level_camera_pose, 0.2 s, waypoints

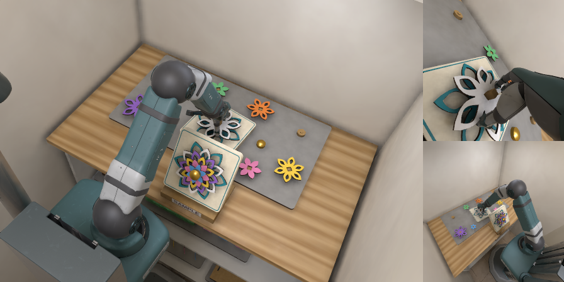R 115 1155 919, 12 99 -7, 34 3 94, 50, tips 14 1 125, 15 88 125, 7 44 63. Base. Camera 1209, 5 81 59, 100 -7 0
R529789480512599493534503594050t500500500i500500500m500500500 B500500500

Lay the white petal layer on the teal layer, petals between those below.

R529789480511599493535503593035t500500499i500501500 B500500501
